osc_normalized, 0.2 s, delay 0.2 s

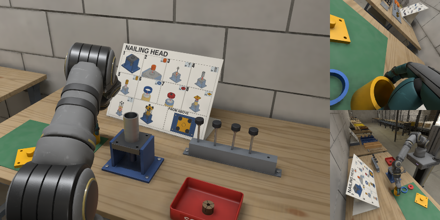R 551 310 57, 0 0 -100, 35 94 -1, 57, tips 13 4 105, 20 75 106, 6 72 106. Base. Camera -177 -264 605, 82 33 -47, 38 -92 0

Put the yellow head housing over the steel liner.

[0.000, 0.000, 0.000, 0.000, 0.000, 0.000, -0.17, 0.003, 0.065, -0.002, 0.000, -0.011, 0.000, 0.000, -0.024, 0.002, 0.000, 0.000, 0.000]
